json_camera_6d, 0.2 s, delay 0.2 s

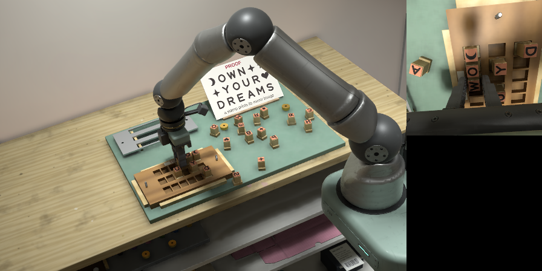R -65 67 1652, 12 78 61, 40 52 -75, 26. Base. Camera 1107, -12 -78 -61
{"arm": {"position": [-0.065, 0.067, 1.652], "rotation": [0.907, -0.334, 0.256, 0.404, 0.523, -0.751], "gripper": 0.026}, "base": [0.000, 0.000, 0.000]}

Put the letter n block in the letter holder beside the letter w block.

{"arm": {"position": [-0.065, 0.053, 1.642], "rotation": [0.907, -0.334, 0.255, 0.404, 0.523, -0.751], "gripper": 0.026}, "base": [0.000, 0.000, 0.000]}
